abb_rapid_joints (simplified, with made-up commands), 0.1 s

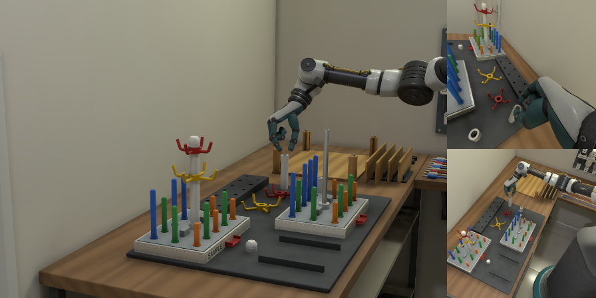R joints 31 56 55 84 -76 -31, 468 -575 134, -1 36 -93, 99 12 3, 8, tips 16 30 123, 16 63 124, 7 43 73, -10 40 65, -21 39 59. Torso joints 440. Base. Camera 925 1207 541, -15 -96 -22, -99 16 0
MoveAbsJ [30.9,55.8,54.8,83.5,-76.1,-31.0], v10, fine, tool0;
g_MoveTo 7.8;
Set_thumb [15.6,30.1,122.8];
Set_index [16.1,62.7,123.5];
Set_middle [6.6,43.3,73.4];
Set_ring [-9.8,40.1,65.2];
Set_little [-21.4,39.1,58.9];
Set_torso [439.5];
Set_base [0.0,0.0,0.0];

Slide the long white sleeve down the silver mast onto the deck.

MoveAbsJ [31.4,55.5,54.0,83.1,-76.3,-31.5], v40, fine, tool0;
g_MoveTo 21.0;
Set_thumb [15.1,21.4,124.5];
Set_index [14.8,71.8,125.1];
Set_middle [6.6,43.3,74.7];
Set_ring [-9.9,40.0,65.7];
Set_little [-21.3,39.2,59.5];
Set_base [0.1,0.0,0.0];
